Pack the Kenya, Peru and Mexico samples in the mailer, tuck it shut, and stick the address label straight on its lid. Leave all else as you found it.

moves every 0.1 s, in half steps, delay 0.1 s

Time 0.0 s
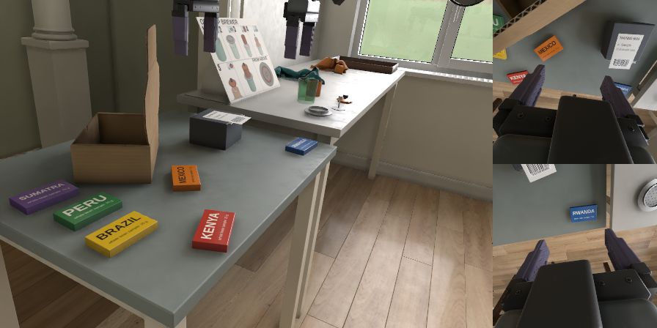C523 R536527492500600500548500588094e613478461 L475525458500600500548500588094e504484373

hold
R499500490500490500500 L504504477
R495502477500474500497 L507508442
R493506459500458500500 L510514407
R490506451500448500500 L509516388
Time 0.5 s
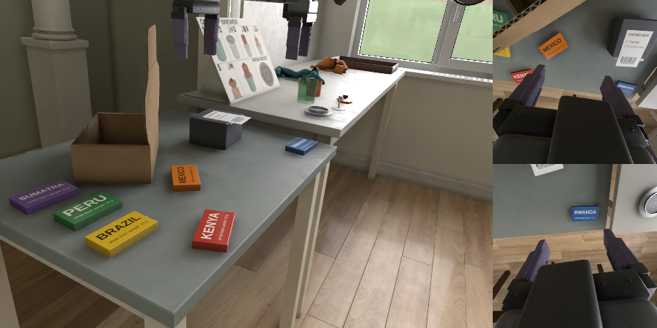C523 R534527487500600500530500595091e614477460 L476527446500600500548500588094e508487362

R489506449500442500500 L505516379
R488506448500442500497 L498516378
R489506446500442500500 L491518379
R488506448499442502500e507494513 L483518381
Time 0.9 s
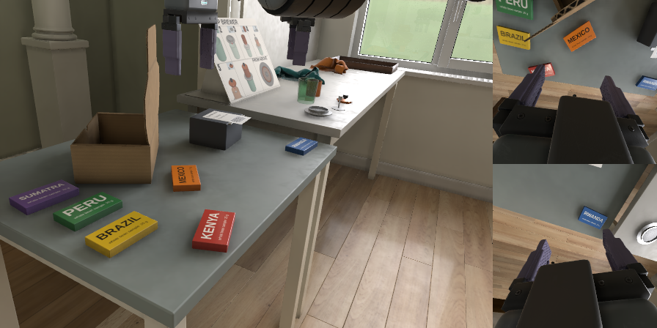C523 R532529475501600501485500599088e617475462 L476530419500600501548500588094e518488339

R489506446499442502500e503496515 L473518383
R488506448500442500496 L463516384
R488504448500442500500 L457516387
R488504448499440502500 L452516392
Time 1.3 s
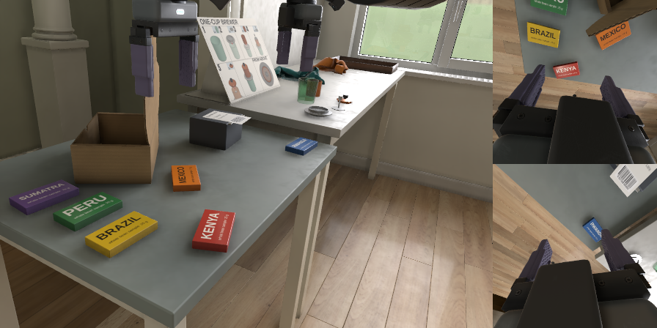C523 R530530463500600501443500582084e617474467 L469534392500600501548499588094e532485328

R488506448497442501500 L454516406
R488506448498442499497 L463512427
R488506448500442500500 L475506454
R488506448500442500500
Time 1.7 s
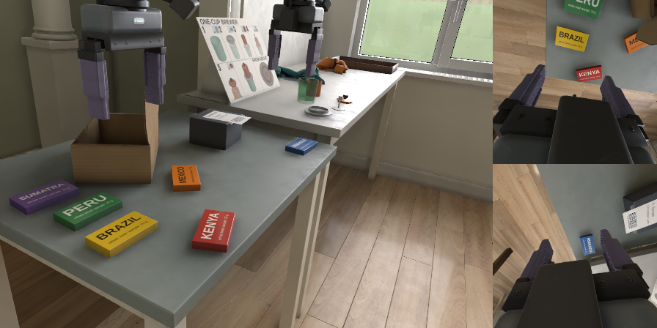C523 R527531451500600500412500548081e613475471 L461536376500600500548500588094e540483332

R488506448500442500500 L498502499
R488504448499444502497
R491504454497452501500
R494504465498462499500
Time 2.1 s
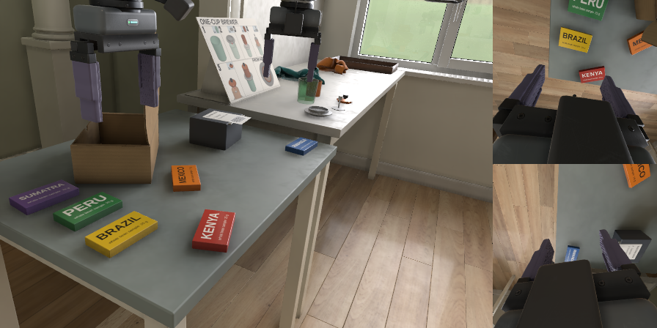C523 R524533440500600500400500508078e608478473 L461537375500600500548500588094e540483331

R495502479500476500500
R497500494
hold
hold
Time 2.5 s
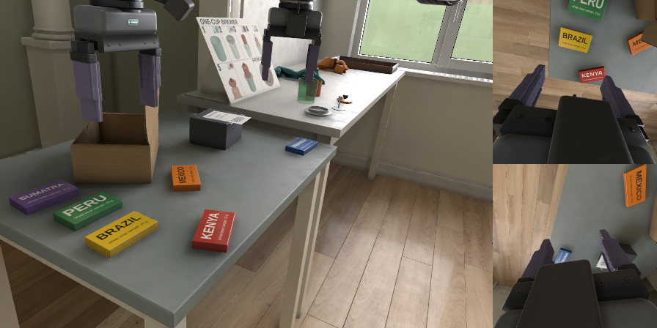C523 R524533438500600500400500497078e606479473 L461537375500600500548500588094e540483331

hold
R500500500 B500500501
B500499504
B500498507
B501496511
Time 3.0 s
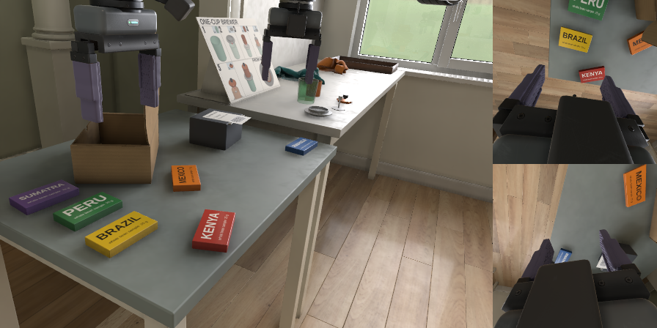C523 R524533437500600500400500497078e606479474 L461537375500600500547500588094e541483332

B501495515
B501495519
B501494522
B501492525
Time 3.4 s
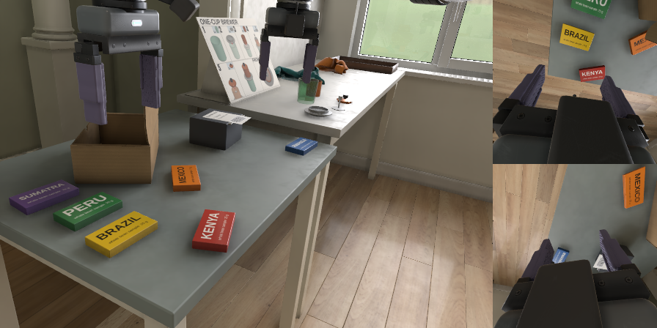C523 R522533438500600500400500492078e602479480 L463537373500600500542500591094e545483334

B501491529
B502490532
B502490536
B502489539
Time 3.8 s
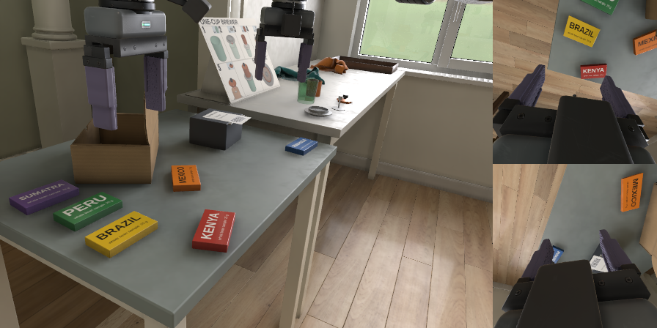C523 R520533439500600500402500482078e595479489 L466537368500600500534500594094e553483338

B503487542
B503486545
B503486548
B503485552
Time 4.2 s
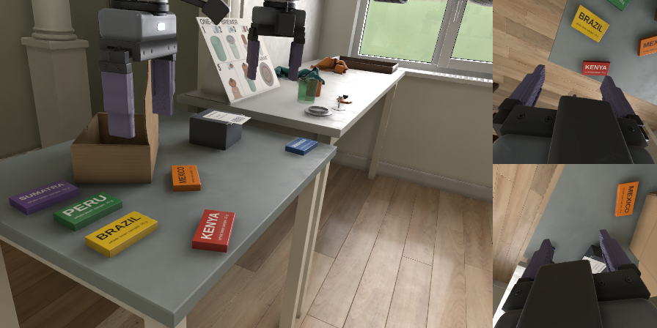C523 R515533441500600500405500469078e583479500 L472537363500600500521500598094e562483344

B503484555
B503483557
B504482559
B504482562
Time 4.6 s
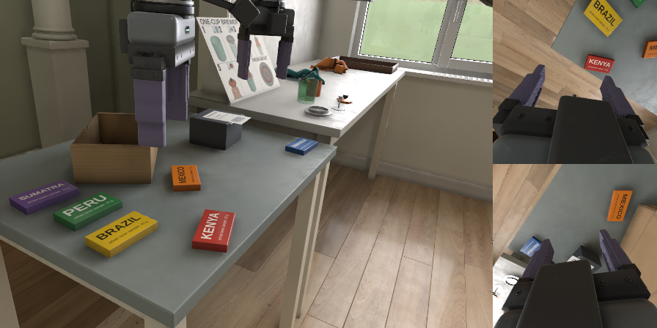C523 R510533441500600500412500453078e565479511 L481537357500600500503500600094e573483355

B504481565
B504480567
B504480569
B505479572
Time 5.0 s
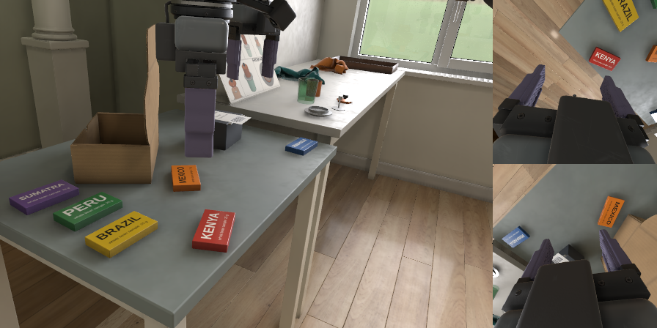C523 R504533440500600500423500436078e543479521 L492537352500600500483500599094e583483369

B505478574
B505478575
B505478576
B505477578
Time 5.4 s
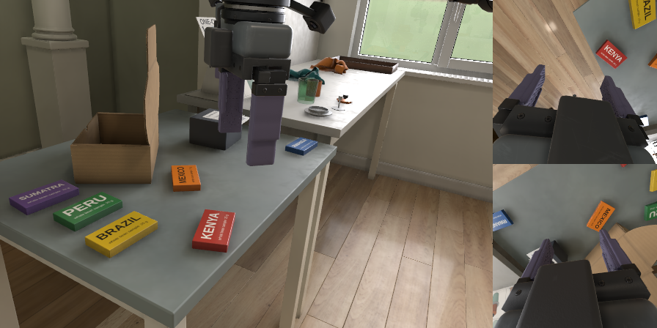C523 R497533438500600500440500420078e516479525 L506537350500600500461500592094e590483387

B505476580
B505476581
B506476582
B506476583
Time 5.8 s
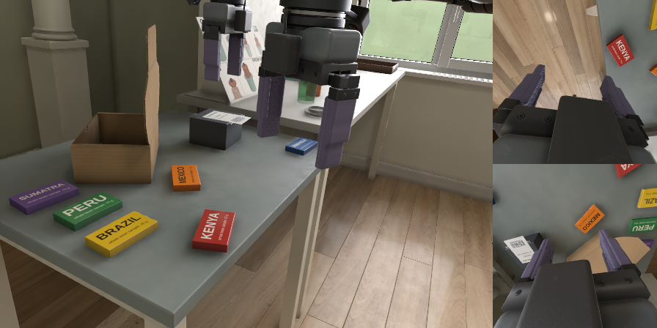C523 R490533434500600500462500408078e487479523 L521537351500600500439500579094e593483408

B506476584
B506475584
B506475585
B505475585
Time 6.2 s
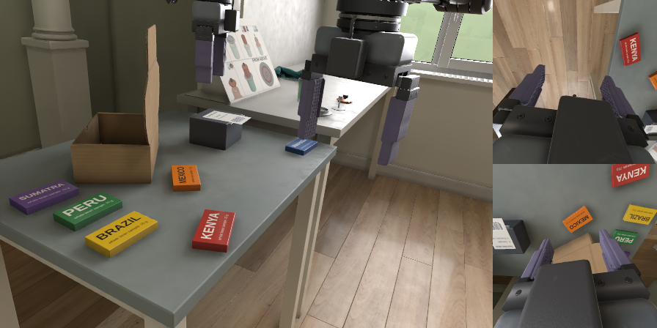C523 R485533428500600500487500401078e458479513 L536537356500600500420500560094e591483430

B505475585
B506475585
B506475585
B506475585
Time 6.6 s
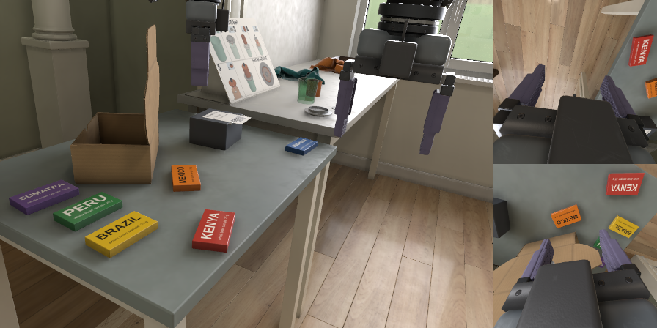C523 R481533420500600500514500401078e432479496 L550537365500600500407500537094e583483451

B506475584
B506476583
B505476583
B505476582
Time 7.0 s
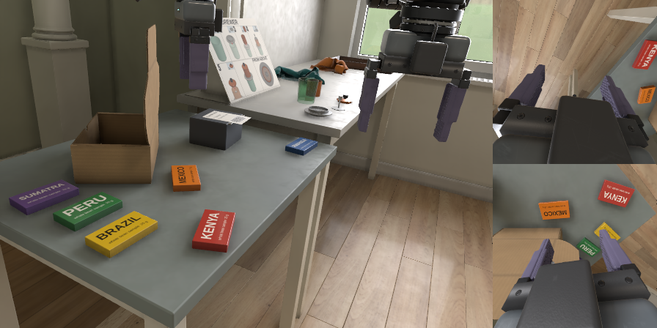C523 R479533412500600500539500408078e413479472 L560537376500600500401500512094e569483468

B505476581
B506477580
B506477578
B505477577
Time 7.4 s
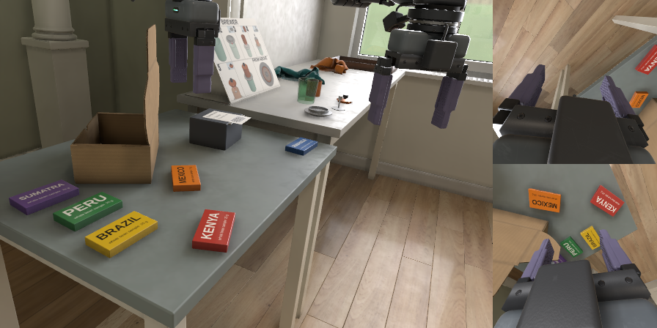C523 R479533404500600500561500421078e400479446 L567537390500600500401500486094e553483481

B504478575
B504479573
B505479571
B505479569
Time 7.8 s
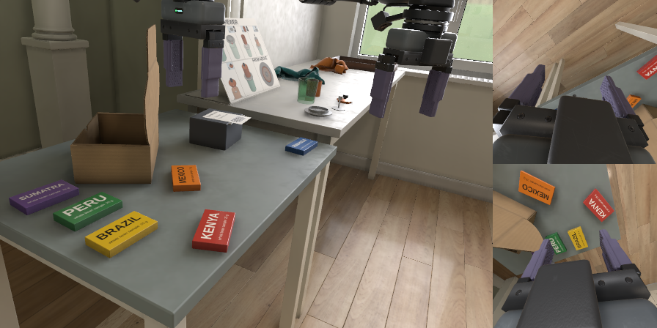C523 R481533398500600500578500437078e395479420 L570537404500600500407500464094e535483489

B504480567
B504481565
B504482562
B504483560
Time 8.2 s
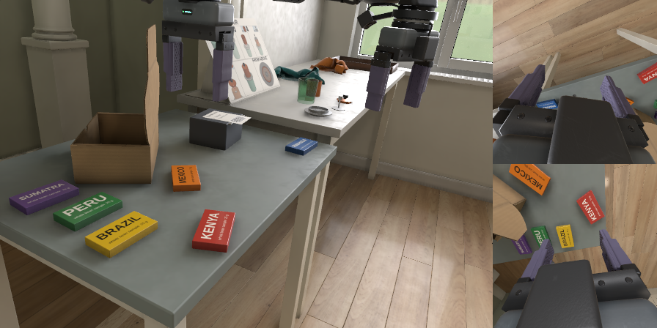C523 R484533392500600500589500455078e395479397 L570537416500600500416500445094e519483493

B503483557
B503484554
B503485551
B503486548
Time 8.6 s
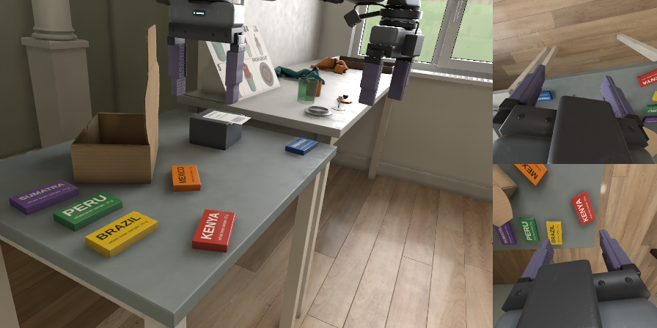C523 R488533388500600500596500471078e399479377 L567537426500600500427500432094e505483493

B503486545
B502487542
B502489539
B502490536
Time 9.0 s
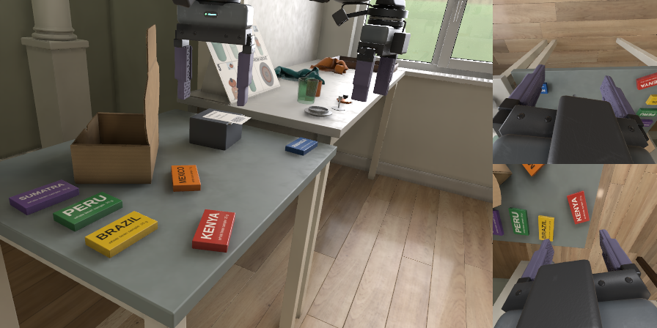C523 R491533384500600500599500484078e404479363 L565537434500600500437500422094e493483492

B502491532
B501491528
B501492525
B501494522
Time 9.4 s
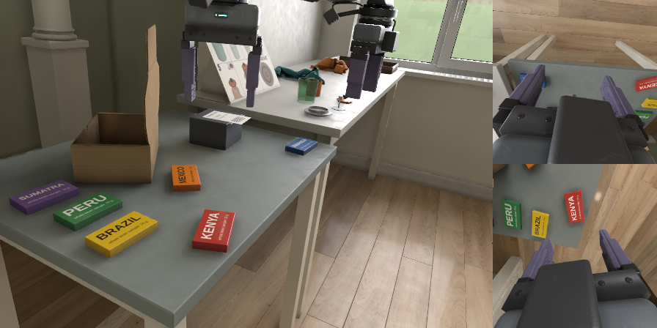C523 R494533383500600500600500494078e409479353 L562537439500600500445500416094e486483490

B501495518
B501496514
B501497511
B500498508
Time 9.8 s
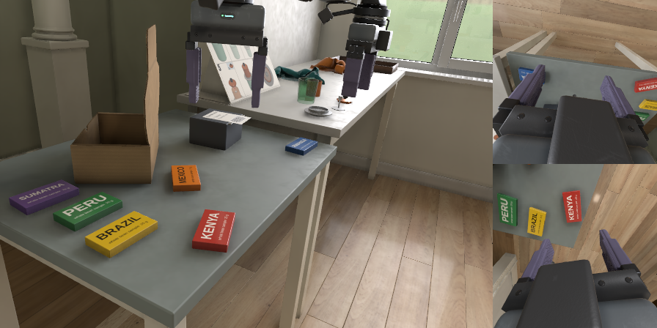C523 R495533382500600500600500499078e412479349 L560537442500600500450500414094e482483489

hold
hold
hold
R500506500
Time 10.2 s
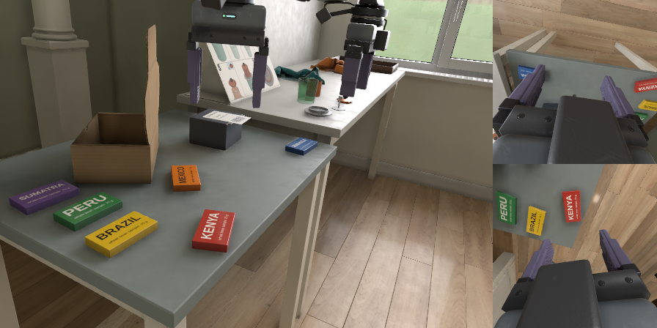C523 R495533382500600500600500500078e412479348 L560537443500600500450500413094e482483489

R498534499500502500500
R497564501500506500500
R497590501500508500500
R496606500500508500500
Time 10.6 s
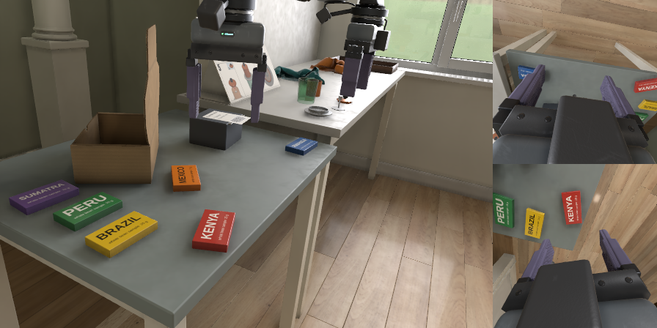C523 R495543382500600500600500497078e411479353 L560537443500600500450500413094e482483489

R493612501501508498500
R494606499501508498500
R496588500500506500500
R498564499500504500500e513508526
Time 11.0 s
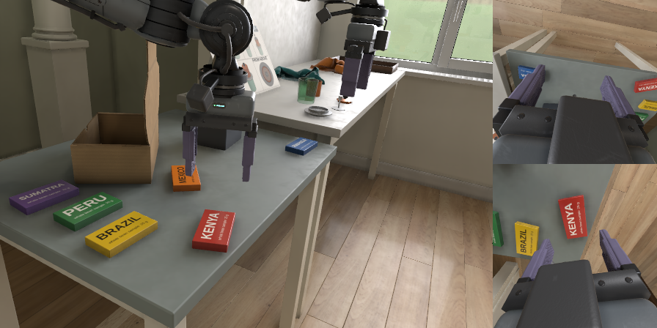C523 R494567382500600500600500491078e413481362 L560537443500600500450500413094e482483489

R501534498e506504517
hold
hold
hold
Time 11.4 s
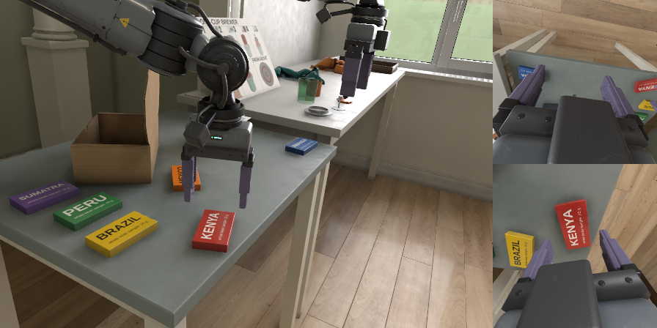C523 R494574382500600500600500490078e413482364 L560537443500600500450500413094e482483489

R500532500500500500497
R500564500500500500497
R499568502
R499556502
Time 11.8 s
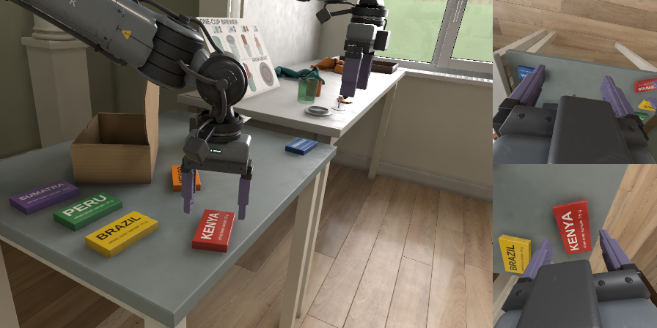C523 R494583382500600500600500490078e418483366 L560537443500600500450500413094e482483489

R500532500
hold
hold
R498500499500500500475
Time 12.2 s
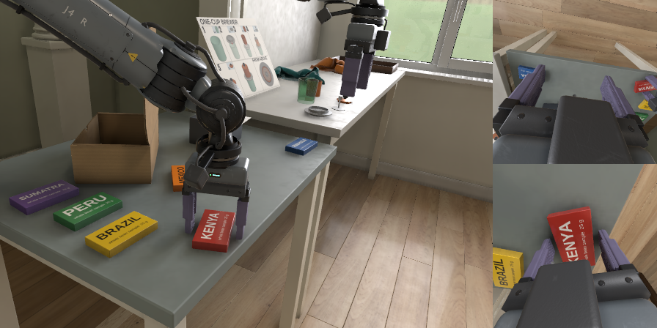C523 R494589382500600500600500490075e420484367 L560537443500600500450500413094e482483489

R500500500
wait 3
R500500500500500500493
R500500500500500500504
hold
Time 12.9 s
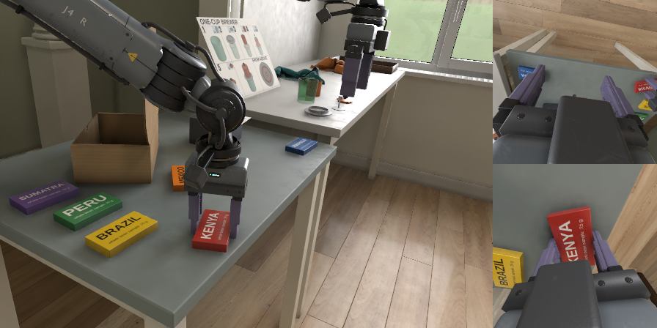C523 R494589382500600500600500490055e420484367 L560537443500600500450500413094e482483489

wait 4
R500466500500500500490
R497430501
R481410501e452480480
R466402504e444472469
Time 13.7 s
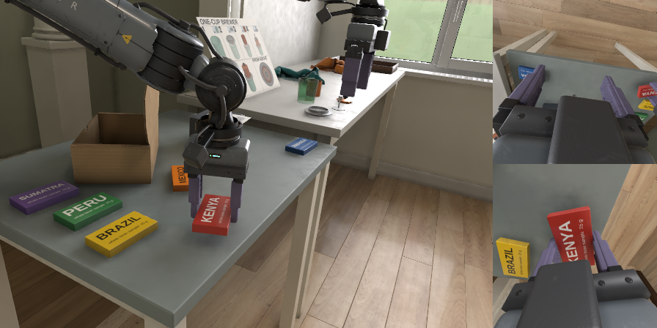C523 R492576382500600500600500490054e413481364 L560537443500600500450500413094e482483488

R439414507500496500500e436462451
R415436510500494500500e433454438
R395464513500492500500e436448438
R387486515499492502500e446446441
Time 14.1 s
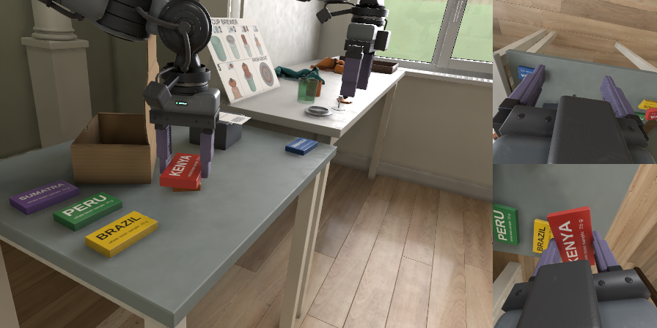C523 R475561384501600500600499494054e398471351 L560537443500600500450500413094e482483488

R385498519499492502500
R387502522500492500500
R391502536500492500500e472466476
R398502553500492500500e477480504
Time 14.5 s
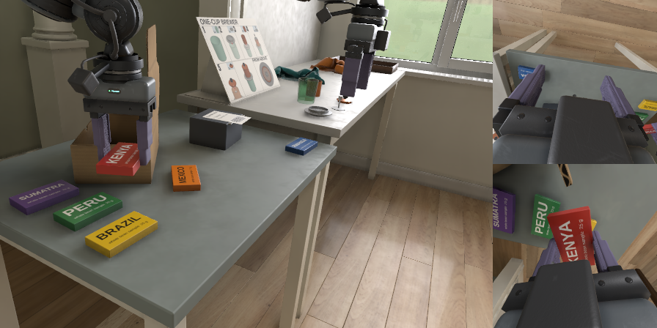C523 R450561390500600500600500500054e391462342 L560537442500600500450500413094e482483488

R416504575500492500500
R435504590499492502500
R458502602499492502500
R475502612500492500500
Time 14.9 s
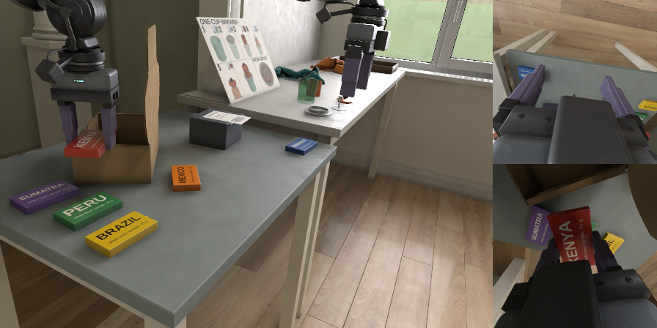C523 R435562409500600500600500506054e389464352 L560537443500600500450500413094e482483489

R488502614500492500500
R496502616500492500500
R498502615500494500500
R499502609499494502500
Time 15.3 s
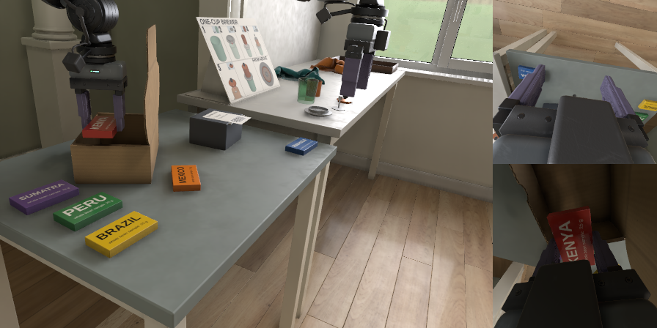C523 R433562435501600500599499512054e394469374 L560537443500600500450500413094e482483489

R501500590502494501500
R501500564502496501500
R498500533
hold
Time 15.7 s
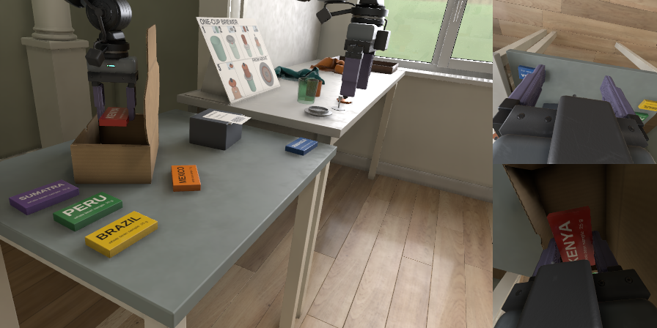C523 R433562450500600500599500515054e398469387 L560537443500600500450500413094e482483489

hold
hold
hold
hold
R500536500
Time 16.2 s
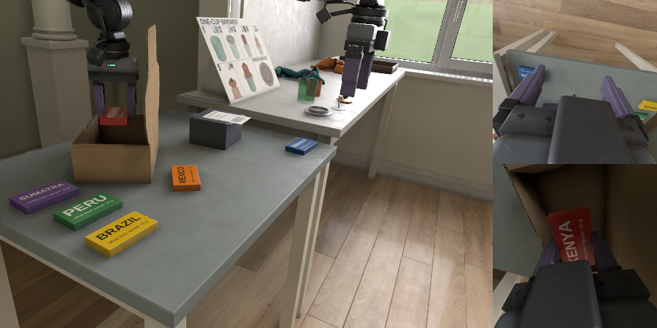C523 R433562450500600500599500515054e398469387 L560537443500600500450500413094e482483489

R500572500500500500504
R502586501
R502588501
R500574500
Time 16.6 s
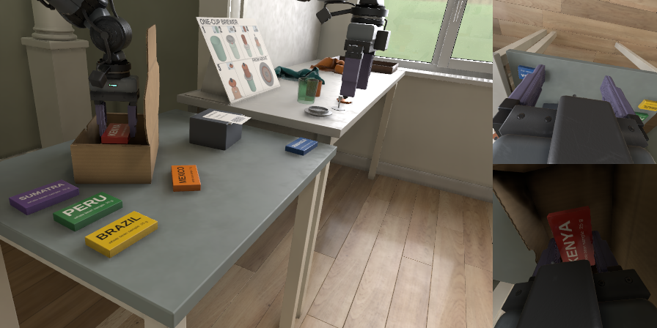C523 R433578450500600500599500515054e404473390 L560537443500600500450500413094e482483489

R500552500
R500528500
R498508499500500500518
R498500499
